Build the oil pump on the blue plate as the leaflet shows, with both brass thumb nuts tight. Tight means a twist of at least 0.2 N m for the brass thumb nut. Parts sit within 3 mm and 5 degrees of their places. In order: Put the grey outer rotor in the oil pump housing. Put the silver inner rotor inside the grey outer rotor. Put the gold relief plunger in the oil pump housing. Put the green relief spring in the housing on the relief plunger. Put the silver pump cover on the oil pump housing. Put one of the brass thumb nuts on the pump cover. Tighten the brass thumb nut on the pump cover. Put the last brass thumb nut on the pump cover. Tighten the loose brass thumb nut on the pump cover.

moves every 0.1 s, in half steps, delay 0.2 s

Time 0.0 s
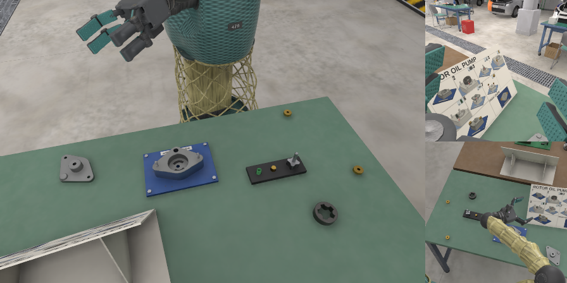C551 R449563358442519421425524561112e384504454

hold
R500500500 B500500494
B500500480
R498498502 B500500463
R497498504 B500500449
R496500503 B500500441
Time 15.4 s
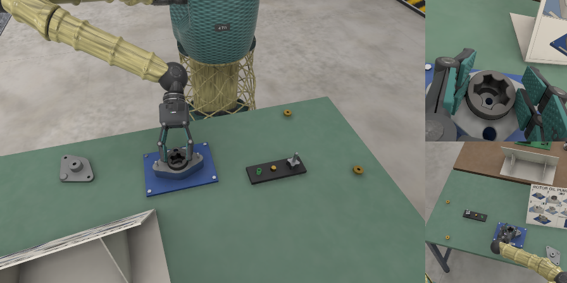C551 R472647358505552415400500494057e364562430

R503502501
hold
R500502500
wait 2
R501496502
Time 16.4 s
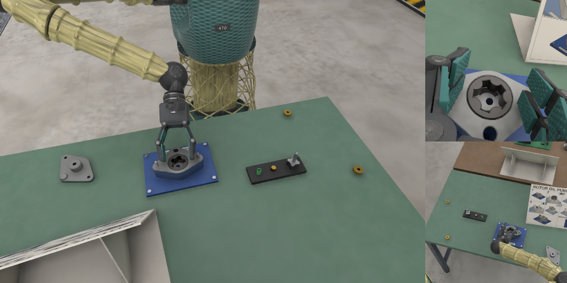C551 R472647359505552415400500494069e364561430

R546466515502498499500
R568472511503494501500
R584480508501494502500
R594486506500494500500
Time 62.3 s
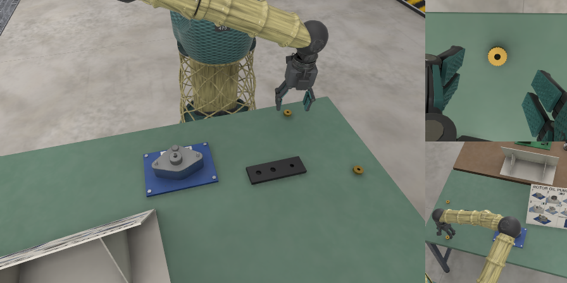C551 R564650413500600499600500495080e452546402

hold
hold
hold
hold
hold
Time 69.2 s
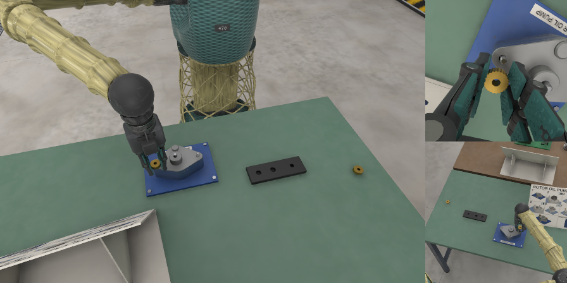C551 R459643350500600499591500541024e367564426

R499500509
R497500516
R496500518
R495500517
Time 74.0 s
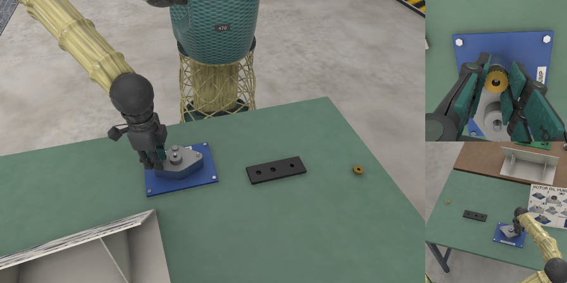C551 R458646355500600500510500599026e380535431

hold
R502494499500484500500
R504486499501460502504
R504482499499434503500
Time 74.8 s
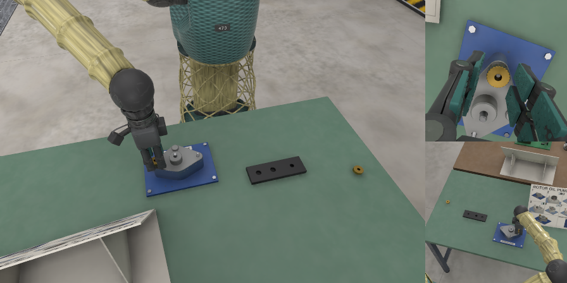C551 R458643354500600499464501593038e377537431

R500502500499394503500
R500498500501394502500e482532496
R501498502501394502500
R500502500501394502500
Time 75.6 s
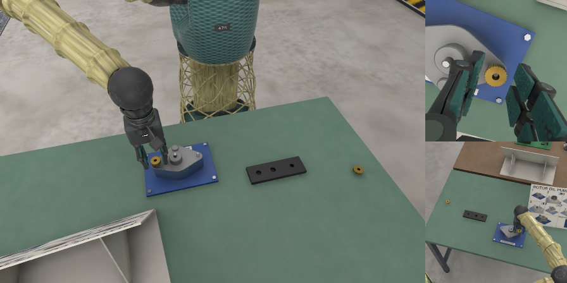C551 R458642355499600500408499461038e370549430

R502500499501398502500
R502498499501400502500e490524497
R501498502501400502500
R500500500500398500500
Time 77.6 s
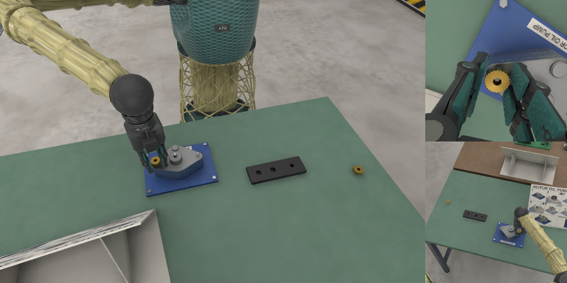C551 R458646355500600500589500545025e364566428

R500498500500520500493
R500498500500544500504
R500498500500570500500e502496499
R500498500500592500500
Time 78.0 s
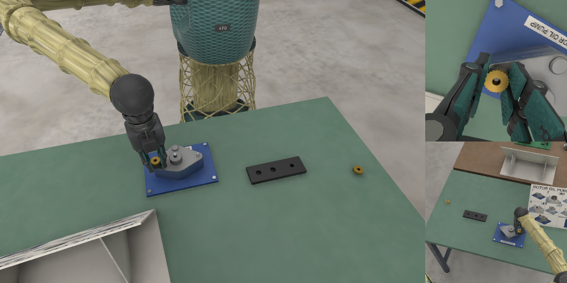C551 R458646355500600500593500536024e364566428

R500498500499602498500
R502498499499604498500
R502498499499604498500
R504498499499604498500
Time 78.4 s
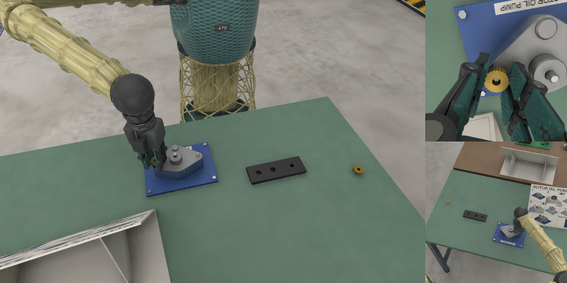C551 R458646355499600500595500468024e365564428

R504498499499604498500e503490501
R504498499499604496500
R504498499499604496500
R504498499499604496500
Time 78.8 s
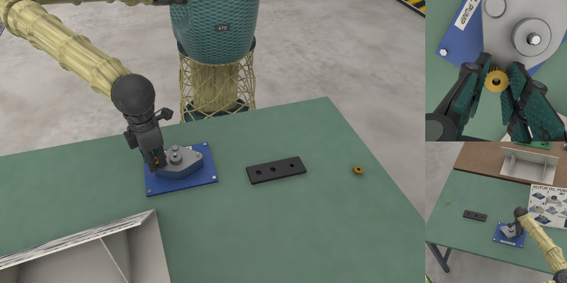C551 R458647355499600500545501411024e366560428

R504498499499604498500
R505498496499604498500
R505498496499604498500
R505498496497604499500
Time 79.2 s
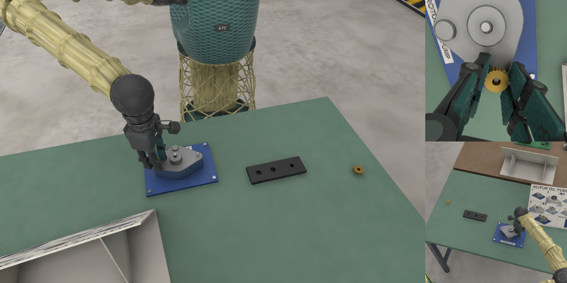C551 R458647355499600500468500405024e367557428

R505498496497602499500e505486502
R505498496497602499500
R503498497499604496500
R503498497499604496500
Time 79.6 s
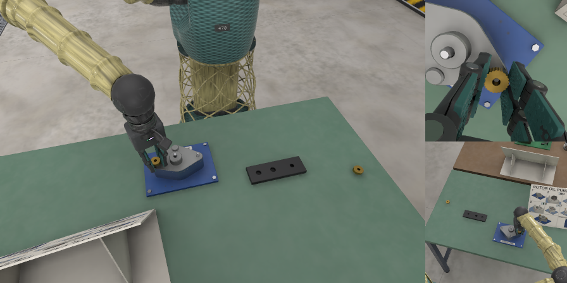C551 R458647355499600500411499455024e369553429

R503498497499604498500
R503498497499604498500
R503498497499604498500
R503498497499604498500
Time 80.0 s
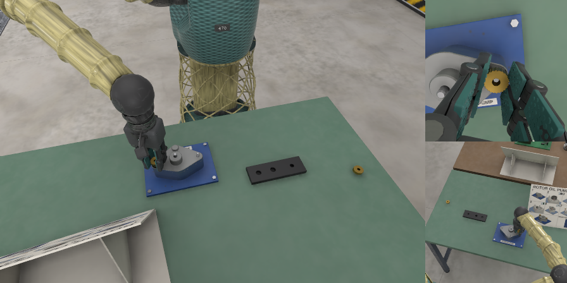C551 R458647355500600500405500531024e371549429

R503498497499604498500e513476502
R503498497499604498500
R503498497499592498500
R503498497497572499500
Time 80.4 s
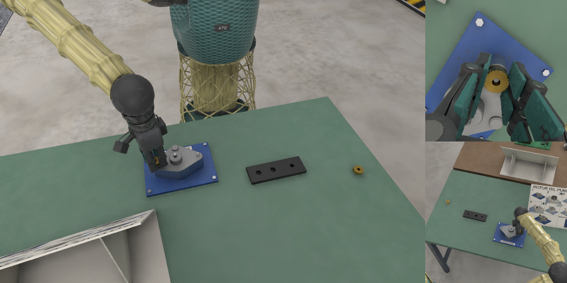C551 R458647355500600500454500589024e375543430

R503498497498546501500
hold
hold
R503498497499500498515
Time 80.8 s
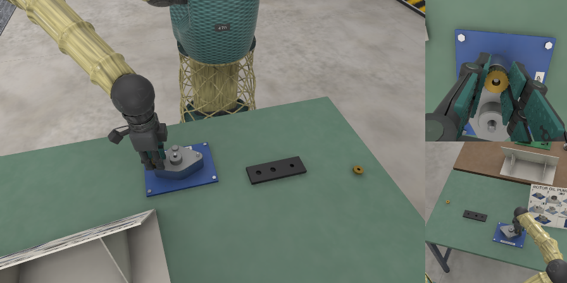C551 R458647355499600500499500600024e378538430

R503498497499500498510
hold
R501500502
hold
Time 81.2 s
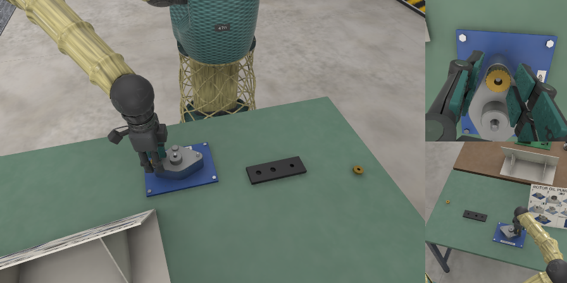C551 R458647354500600500500500600039e378538430

hold
hold
R500494500499484503500
R500486500499462503504
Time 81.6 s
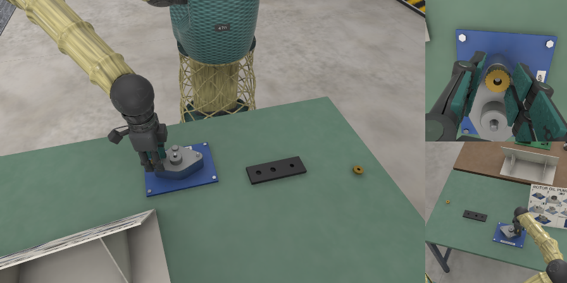C551 R458647354500600500499500600034e378538430

R503482501500436500500
R501482502500412500500
R500486500501398502500
R500492500501396502500e482534496
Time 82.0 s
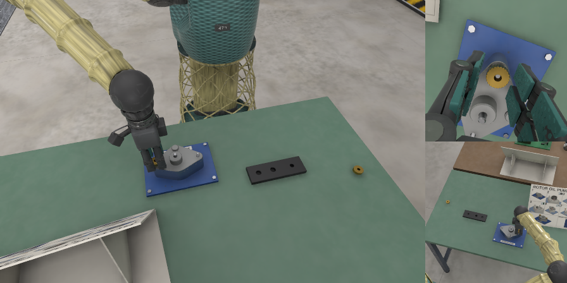C551 R458644355500600500464500593038e376539431

R502498499499396503500
R500502500499396503500
R500500500500396500500
R501500502501396502500
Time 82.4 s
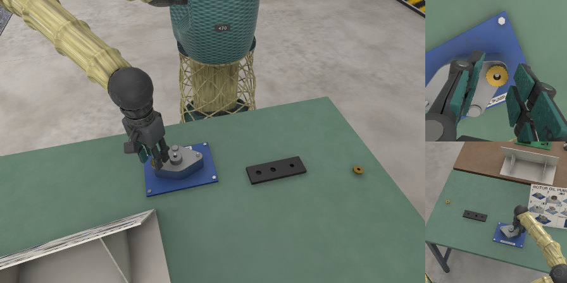C551 R458642354499600499408500540038e372545430

R501498502499396503500
R502498499498398501500
R500500500501398502500
R500500500501396502500e490524497
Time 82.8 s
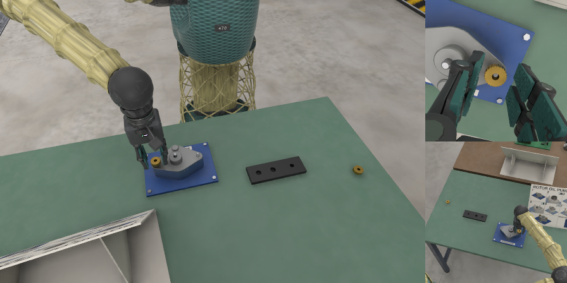C551 R458642354499600499407499464038e370550430

R503500501501394502500
R501500502501396502500
R500498500498396501500
R500500500498396501500
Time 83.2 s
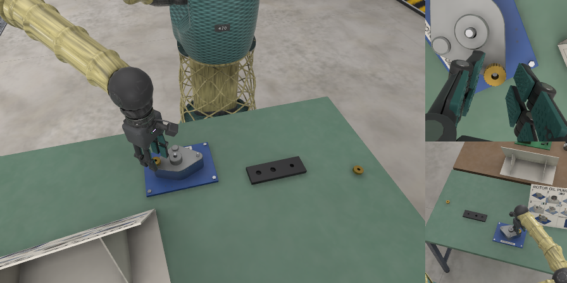C551 R458642354499600500460500408038e368555429

R501502502501396502500e494522496
R502500499501396502500
R502500499501396502500
R501498502499396503500
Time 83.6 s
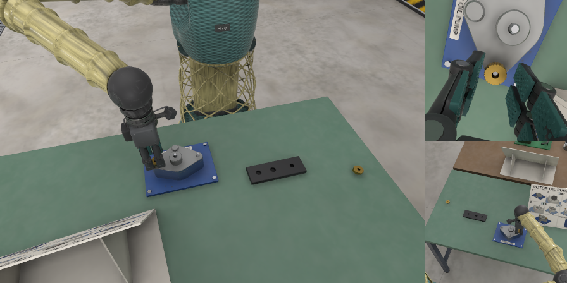C551 R458642354500600500536500407038e366559429

R501498502499396503500
R500500500501396502496
R502504499501396502500e493522498
R502512499501396502500
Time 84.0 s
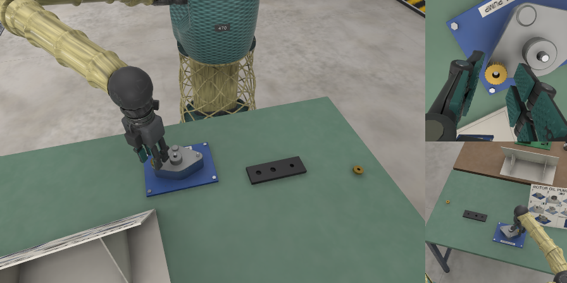C551 R458642355500600500592500460038e365561429

R500516500500406500500
R500518500498424501500
R501514502498448501500
R503508501500476500500
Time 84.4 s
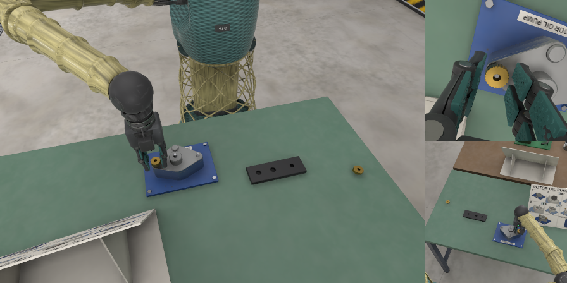C551 R458645354500600500595500531034e364566428

R503502501500494500484
hold
hold
hold
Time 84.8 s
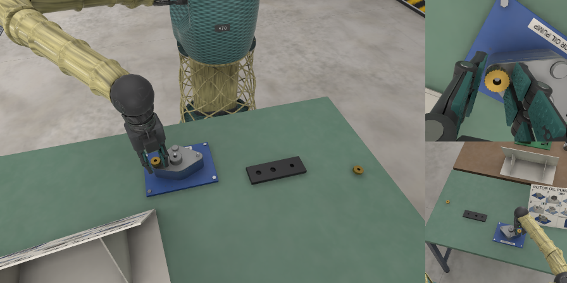C551 R458647354500600500588500547026e364567428

R500498500500510500500
R500498500500534500493
R500498500500560500504
R500498500500584500500
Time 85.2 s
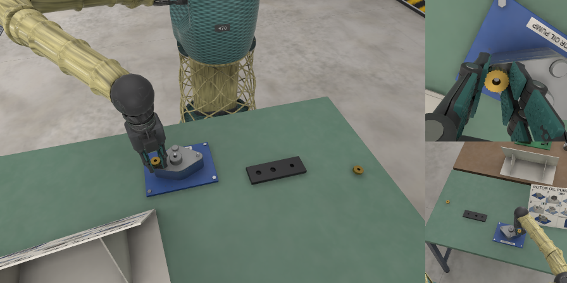C551 R458647355500600500591500541024e364567428

R500498500501600497500
R500498500501604497500e499494503
R502498499499604498500
R504498499499604498500
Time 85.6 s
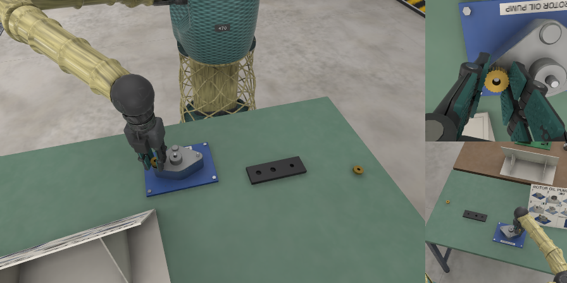C551 R458647355500600500597500477024e365564428

R504498499499604498500
R504498499499604498500
R504498499499604498500
R504498499499604496500e503490501
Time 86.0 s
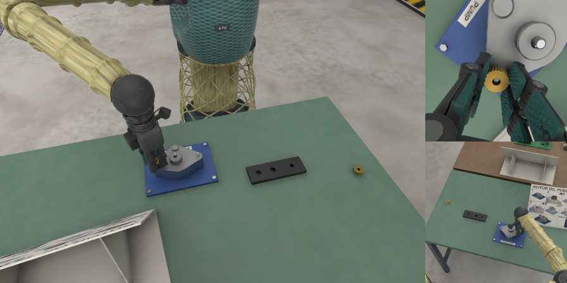C551 R458647355499600500553501415024e366562428

R504498499499604496500
R504498499499604498500
R505498496499604498500
R505498496499604498500
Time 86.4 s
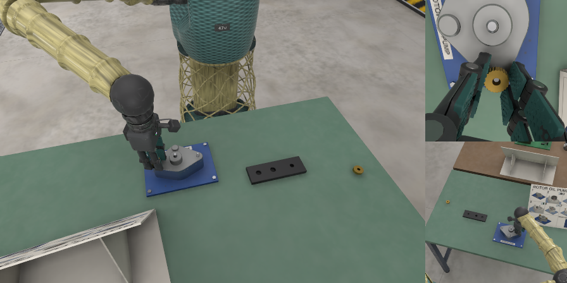C551 R458647355500600500478500403024e367559428

R505498496497604499500e507484502
R505498496497604499500
R505498496499606498500
R503498497499604498500
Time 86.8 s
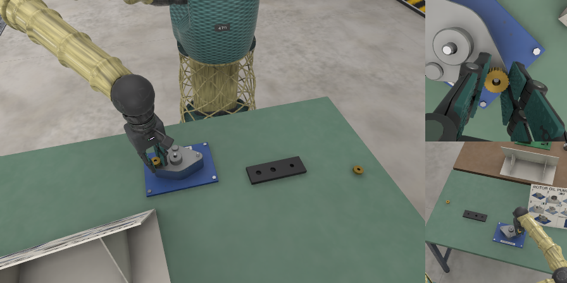C551 R458647355499600500415500447024e368555428

R503498497497604499500
R503498497497604499500
R503498497499604498500e507484502
R503498497499606498500
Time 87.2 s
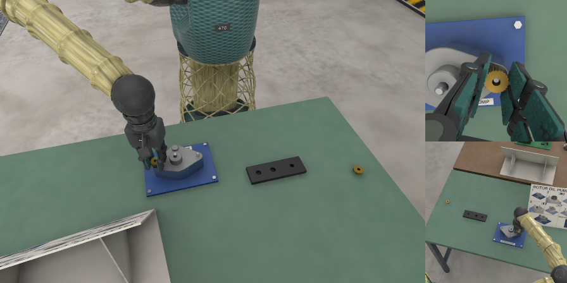C551 R458647355499600500403499523024e371550429

R501498497499604498500
R501498497497604499500
R501498497497598499500
R501498497497582499500
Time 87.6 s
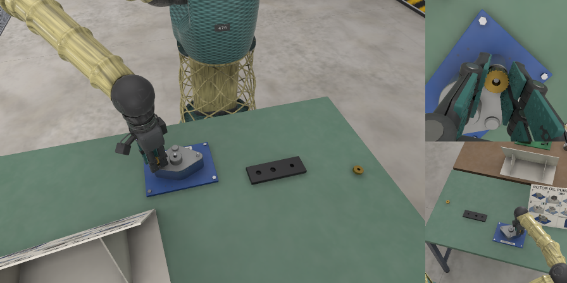C551 R458647355499600501447499585024e373546429

R501498497499558498500
R501498497499530498500
hold
R501498497498500501500
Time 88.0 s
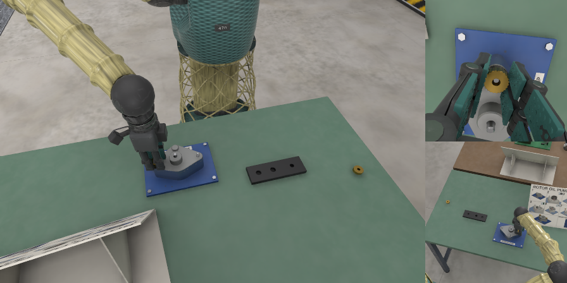C551 R458647355500600500498500600024e376541430

hold
hold
R501498497498498501514
R501498497498498501510
hold
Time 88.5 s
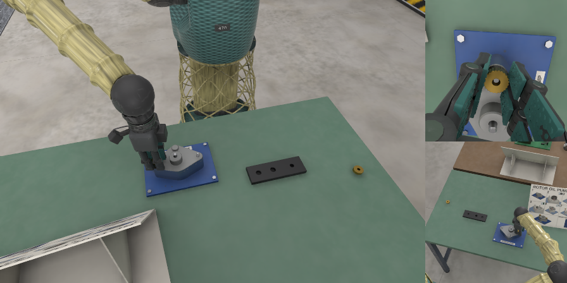C551 R458647355500600500500500600024e376541430

R503500501500500500500
R503496501500492500500
R500490500500470500500
R500482500500446500504
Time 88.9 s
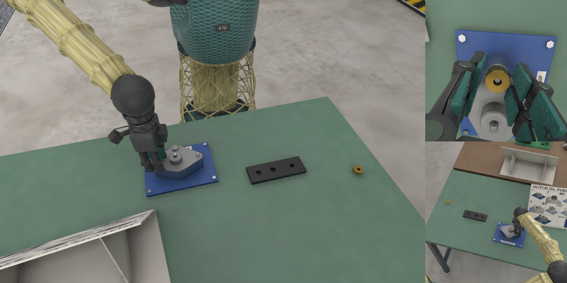C551 R458647354500600500499500600034e376541430

R500480500499420503500
R500482500499404503500e482522502
R501490502501396502500e480530499
R501498502501396502500
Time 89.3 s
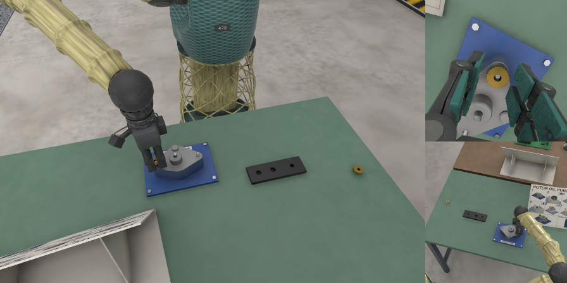C551 R458643354499600499453500588038e374542430

R502500499500396500500
R503500501501396502500
R500500500499396503500
R500500500498396501500
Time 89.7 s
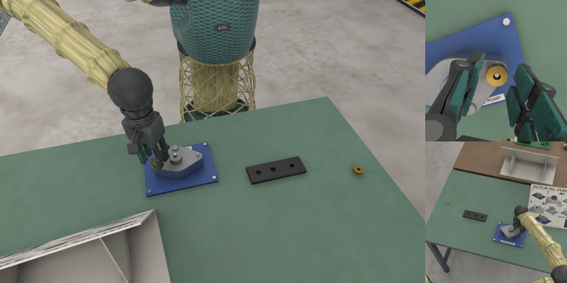C551 R458643354500600500404500529038e371548430

R500500500500396500500
R500500500501396502500e489526498
R503500501499396503500
R501500502499394503500
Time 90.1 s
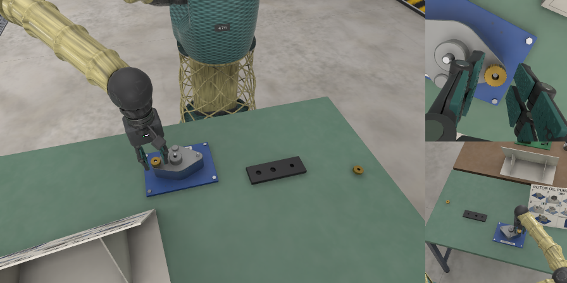C551 R458642354500600500412500453038e368552430

R500498500501394502500
R500500500501396502500
R500500500501396502500
R501498502500396500500e491522499
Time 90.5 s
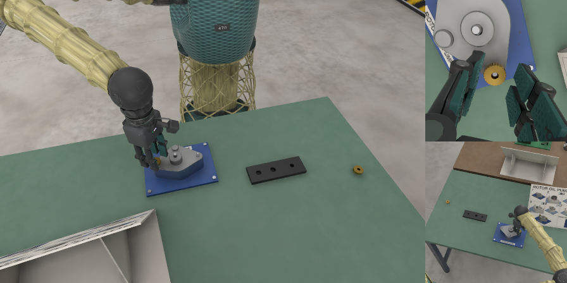C551 R458643354500600500472500404038e367557429

R503500501500396500500
R502500499499396503500
R500500500499396503500
R501500502501396502500
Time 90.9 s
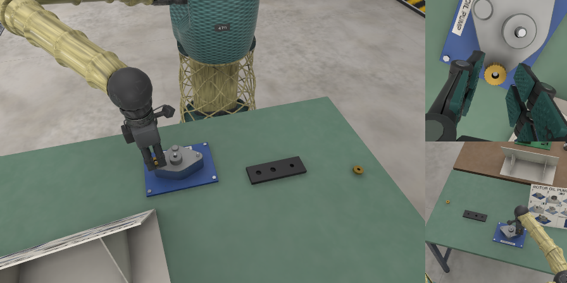C551 R458643354500600500548500412038e365561429

R500500500501396502500
R502502499499396503496e495520498
R503508501499396503500
R501514502501398502500
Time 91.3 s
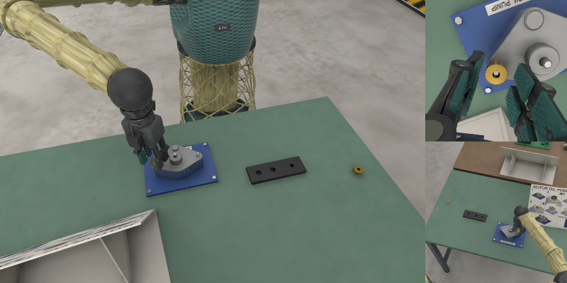C551 R458643354500600500596500472038e365563428

R500516500500414500500
R500518500500436500500
R500512500500466500500
R502502499500490500484
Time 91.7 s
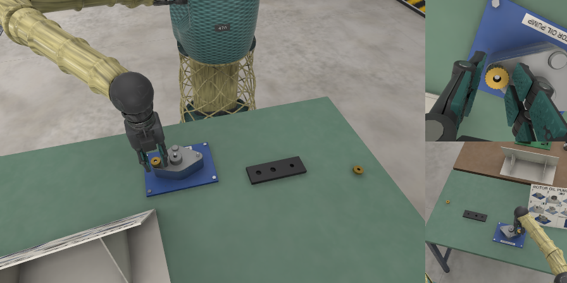C551 R458646354500600500592500539034e364567428

R503498501
hold
hold
R500500500498504501500
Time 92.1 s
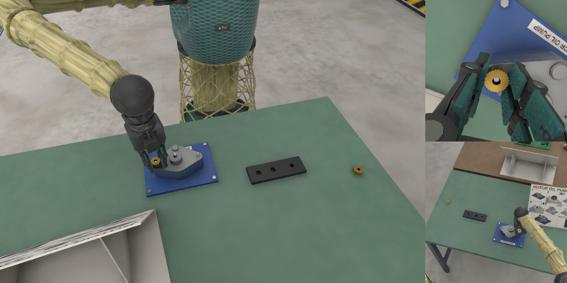C551 R458647355500600500588500548025e364568428

R500500500500524500493
R500500500500548500504
R500500500500574500500
R500500500500594500500e504494499
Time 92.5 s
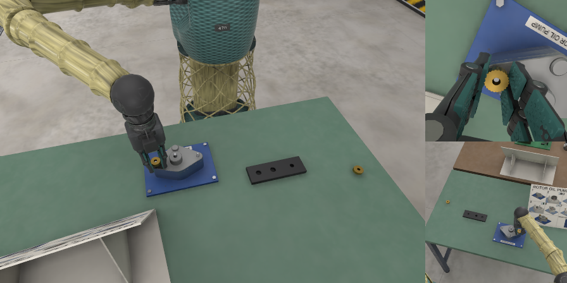C551 R458647355500600500593500537024e364568428

R500500500499602498500
R500500500501604497500
R502500499501604497500
R502500499499604498500
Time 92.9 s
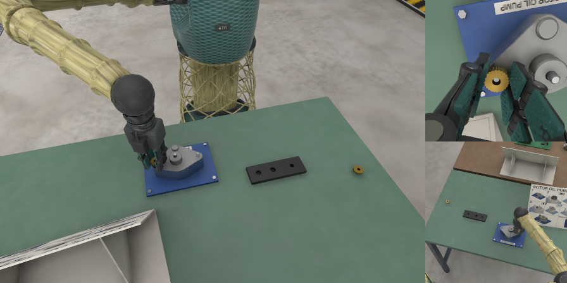C551 R458647355499600499595500468024e364566428

R504500499499604498500
R504500499499604498500e503492501
R504500499499604498500
R504500499499604498500
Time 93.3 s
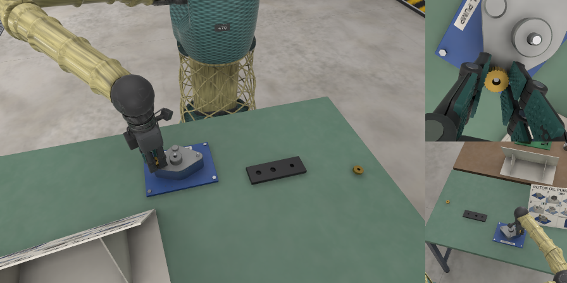C551 R458647355499600500545500411024e365563428

R504498499499604498500
R505498496499604498500
R505498496499604498500e504488500
R505498496497604499500
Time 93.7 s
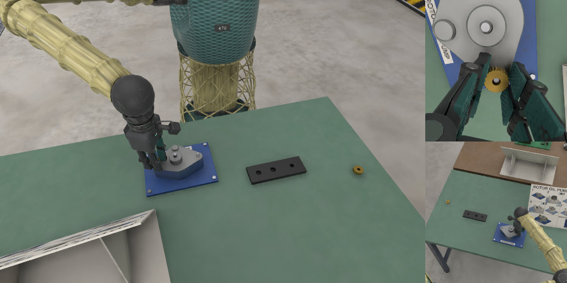C551 R458647355499600500468500405024e367560428

R503498497497604499500
R503498497497604497500
R503498497497604499500
R503498497499604498500
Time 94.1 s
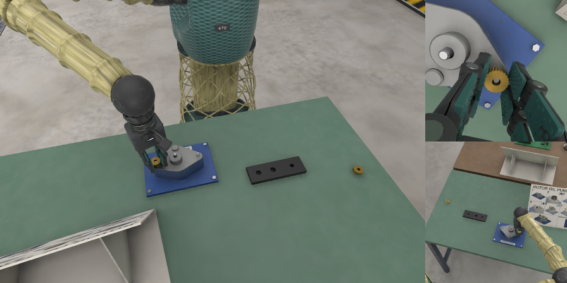C551 R458647355499600500411500455024e368556428

R503498497499604498500e507484502
R503498497499604498500
R501498497499604498500
R501498497497604499500
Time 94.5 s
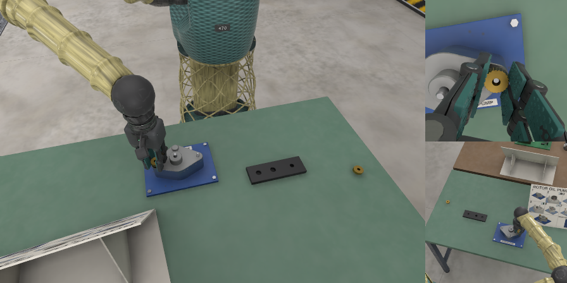C551 R458647355499600500405499531024e370552429

R501498497497604499500
R501498497499602498500
R501498497499588498500e509484501
R501498497499568498500
